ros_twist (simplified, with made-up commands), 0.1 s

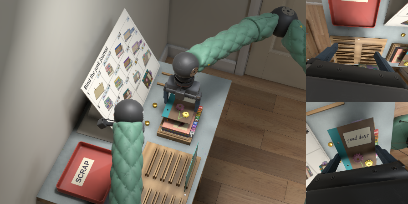R 703 -121 79, 0 0 -100, -99 -17 0, 104. L 730 207 164, 0 0 -100, 0 -100 0, 110. Base. Camera 275 971 1524, 28 -56 -78, -88 -48 3

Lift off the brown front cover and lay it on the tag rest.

right_twist: {linear: {x: 0.126, y: -0.197, z: -0.004}, angular: {x: 0.00, y: 0.00, z: 0.00}}
right_gripper: {position: 0.094}
left_twist: {linear: {x: 0.001, y: -0.004, z: 0.000}, angular: {x: 0.00, y: 0.00, z: 0.00}}
left_gripper: {position: 0.110}
cmd_vel: {linear: {x: 0.000, y: 0.000}, angular: {z: 0.00}}
